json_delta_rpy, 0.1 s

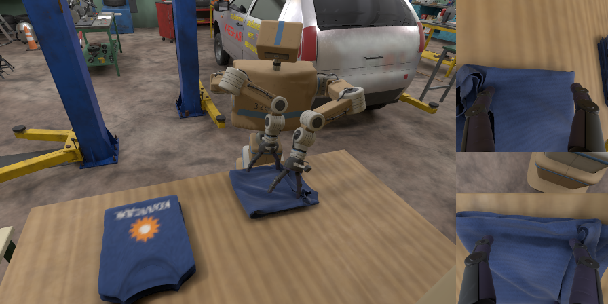R 367 -62 825, 8 -10 -99, -27 96 -12, 126, tips 0 -75 146, 0 73 147. L 551 1 849, 50 -29 -82, 24 -86 45, 126, tips 0 75 146, 0 -73 147. Base. Camera 1274 -239 1574, -81 1 -59, 0 100 2

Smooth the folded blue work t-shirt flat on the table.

{"right": {"position": {"x": -2.0, "y": 5.8, "z": -0.6}, "rotation": {"roll": 0.5, "pitch": 0.1, "yaw": 0.0}}, "left": {"position": {"x": -1.6, "y": 5.0, "z": -1.0}, "rotation": {"roll": 0.8, "pitch": 0.3, "yaw": 0.0}}}
